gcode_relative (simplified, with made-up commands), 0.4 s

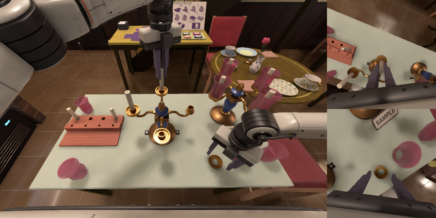R 302 -228 51, 0 0 -100, -70 -71 0, 76. L 563 9 273, 0 0 -100, 50 -86 0, 16. Base. Head 0 50. Camera 147 0 552, 64 0 -77, 0 -100 0

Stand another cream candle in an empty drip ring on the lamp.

T2 G91 G1 X0.1 Y0.0 Z-4.5 A0.0 B0.0 C0.0 S0.1
